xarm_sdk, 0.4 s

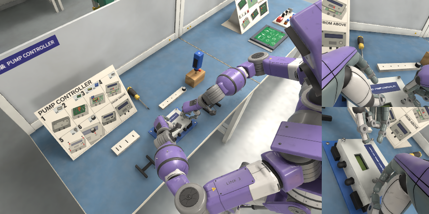R 465 6 61, -3 -1 -100, 90 43 -3, 0, tips 18 35 106, 19 54 108, 7 44 67, -10 41 60. L 516 103 107, -12 -70 -70, -99 17 0, 13, tips 15 -27 124, 15 -67 125, 6 -43 75, -10 -40 66. Base. Camera 214 596 1006, 35 -48 -80, -82 -57 -2
right.set_servo_cartesian([464.7, 6.4, 61.1, -178.1, 0.0, 115.8])
right.set_gripper_position(0)
right.move_thumb(17.7, 34.8, 106.4)
right.move_index(18.8, 53.5, 108.2)
right.move_middle(6.7, 44.2, 67.2)
right.move_ring(-9.7, 41.3, 60.1)
left.set_servo_cartesian([516.5, 103.2, 107.2, -179.7, -45.4, -100.0])
left.set_gripper_position(113)
left.move_thumb(15.0, -27.2, 124.2)
left.move_index(15.3, -66.6, 125.2)
left.move_middle(6.3, -43.4, 74.5)
left.move_ring(-10.0, -40.3, 66.3)
base.move(0.0, 0.0, 0.0)

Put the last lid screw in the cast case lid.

right.set_servo_cartesian([465.2, 6.1, 58.8, -178.1, 0.0, 115.8])
right.move_thumb(17.3, 38.1, 105.5)
right.move_index(19.3, 50.6, 106.5)
right.move_middle(6.7, 44.2, 67.4)
right.move_ring(-9.6, 41.3, 60.2)
left.set_gripper_position(116)
left.move_thumb(15.4, -26.5, 124.8)
left.move_index(15.1, -67.0, 125.3)
left.move_middle(6.2, -43.4, 74.5)
left.move_ring(-9.9, -40.3, 66.4)
base.move(0.1, -0.2, 0.0)
